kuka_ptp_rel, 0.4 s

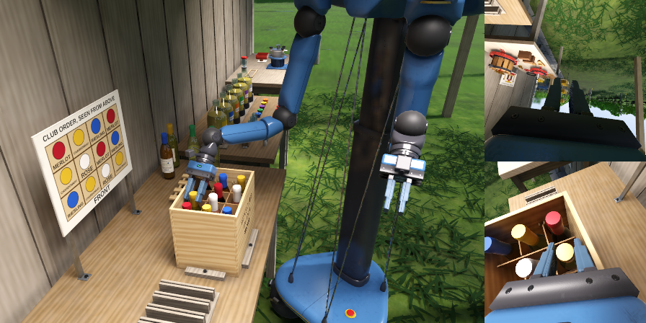R joints 9 9 86 28 -60 138, 629 -210 236, 63 31 -71, 45 -89 0, 35. L joints 26 -11 142 0 -79 0, 443 391 433, 71 34 -62, -43 90 -1, 20. Torso joints 812. Base. Camera 1138 699 922, -55 -69 -47, -77 63 -2

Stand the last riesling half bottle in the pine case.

R: PTP_REL {A1 -0.01, A2 0.11, A3 4.99, A4 -1.26, A5 -4.51, A6 2.67}
